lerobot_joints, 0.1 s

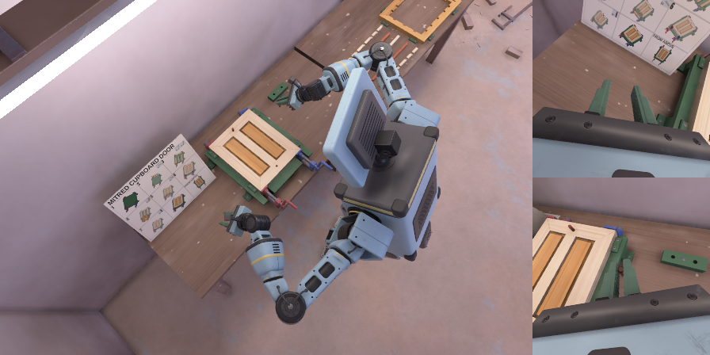R joints 120 54 -100 116 -133 53 63, 603 -209 1002, 73 20 -65, 26 -97 0, 9. L joints 131 79 -109 125 -134 60 68, 538 394 1006, 74 10 -67, 13 -99 0, 34. Torso joints 423. Base. Camera 180 601 2360, 20 -31 -93, -88 -48 -3
{"right_j1.pos": 120.4, "right_j2.pos": 54.2, "right_j3.pos": -100.0, "right_j4.pos": 115.8, "right_j5.pos": -132.7, "right_j6.pos": 53.3, "right_j7.pos": 63.4, "right_grip.pos": 8, "left_j1.pos": 130.5, "left_j2.pos": 78.9, "left_j3.pos": -109.3, "left_j4.pos": 125.5, "left_j5.pos": -133.7, "left_j6.pos": 60.1, "left_j7.pos": 67.8, "left_grip.pos": 31, "t1.pos": 422.6, "forward.pos": 0.0, "left.pos": 0.0, "turn_left.pos": 0.0}

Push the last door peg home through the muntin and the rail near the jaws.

{"right_j1.pos": 119.8, "right_j2.pos": 49.7, "right_j3.pos": -99.8, "right_j4.pos": 120.0, "right_j5.pos": -134.4, "right_j6.pos": 54.6, "right_j7.pos": 65.7, "right_grip.pos": 0, "left_j1.pos": 130.3, "left_j2.pos": 78.9, "left_j3.pos": -109.4, "left_j4.pos": 125.4, "left_j5.pos": -133.9, "left_j6.pos": 59.9, "left_j7.pos": 68.0, "left_grip.pos": 31, "t1.pos": 423.4, "forward.pos": -0.2, "left.pos": 0.0, "turn_left.pos": 0.0}
